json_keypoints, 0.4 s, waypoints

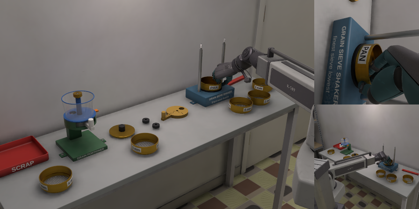R 601 -411 75, 25 -54 -80, 90 44 -2, 0, tips 17 43 121, 22 58 122, 4 57 122, -12 68 120, -27 76 107. Camera -3 1144 765, 47 -77 -44, -85 -52 0
{"arm": {"points": [571.2, -345.9, 171.9, 592.3, -415.0, 75.5, 610.2, -406.1, 75.1], "thumb": [17.1, 43.2, 120.6], "index": [22.0, 57.9, 121.9], "middle": [3.9, 56.8, 122.1], "ring": [-12.4, 68.4, 119.8], "little": [-27.2, 76.1, 107.4]}}

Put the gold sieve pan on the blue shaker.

{"arm": {"points": [571.1, -346.2, 171.5, 590.5, -416.1, 75.1, 612.0, -405.5, 74.7], "thumb": [17.1, 41.9, 119.5], "index": [21.9, 64.2, 122.3], "middle": [4.1, 60.7, 121.9], "ring": [-12.4, 72.0, 119.8], "little": [-27.2, 79.5, 106.9]}}
